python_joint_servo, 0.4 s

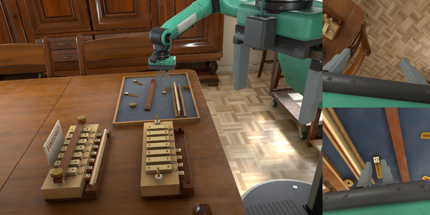R joints 101 72 -114 110 -91 76 -31, 512 -418 61, 0 0 -100, 93 -36 0, 20. L joints 125 66 -93 103 112 -114 61, 483 398 388, 0 0 -100, -33 94 0, 110. Torso joints 536. Base. Camera 685 733 576, -12 -87 -48, -98 17 -6
right.servo_j([1.769, 1.253, -1.984, 1.925, -1.592, 1.331, -0.537])
right.gripper.move(0.020)
left.servo_j([2.182, 1.154, -1.625, 1.806, 1.953, -1.993, 1.069])
left.gripper.move(0.110)
torso.move(0.536)
base.move(0.000, 0.000, 0.000)

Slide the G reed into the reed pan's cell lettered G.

right.servo_j([1.757, 1.247, -1.986, 1.920, -1.598, 1.319, -0.535])
